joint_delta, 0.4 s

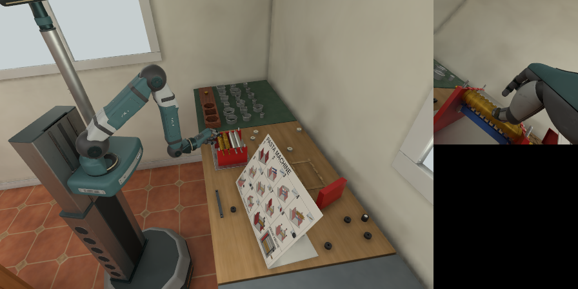R joints -38 50 133 -90 6, 466 346 134, 56 52 -65, 56 34 76, 18, tips 15 24 124, 15 69 125, 6 44 68. Torso joints 727. Base. Camera 680 -604 865, -17 76 -62, 98 16 -8

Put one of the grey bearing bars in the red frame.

R499470515515500499t500501500i500500500m500500503 B500500500
